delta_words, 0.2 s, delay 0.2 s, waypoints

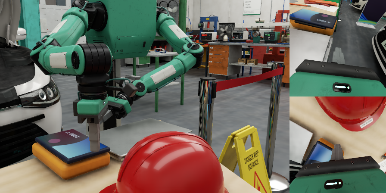R -119 271 672, 0 100 0, -7 0 -100, 0. L -167 317 1007, -64 43 -64, -71 0 70, 0. Camera 1109, 0 22 98, 100 0 0

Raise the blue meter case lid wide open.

R left 1 down 52 away 7 tipaway 0 L right 0 open 1
